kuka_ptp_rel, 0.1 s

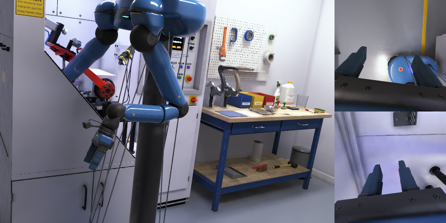R joints 60 40 41 -5 -82 -161, 347 -716 900, -8 -3 -100, -98 -20 8, 36. L joints 7 -43 139 0 -70 165, 273 241 964, 42 6 -90, -12 -99 -12, 94. Torso joints 797. Base. Camera 657 1385 1457, -51 -83 -21, -86 50 11

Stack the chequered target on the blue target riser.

R: PTP_REL {A1 1.01, A2 -0.21, A3 -1.50, A4 -3.07, A5 4.87, A6 0.86}
L: PTP_REL {A1 -0.16, A2 0.01, A3 0.02, A4 -0.08, A5 -0.03, A6 0.16}
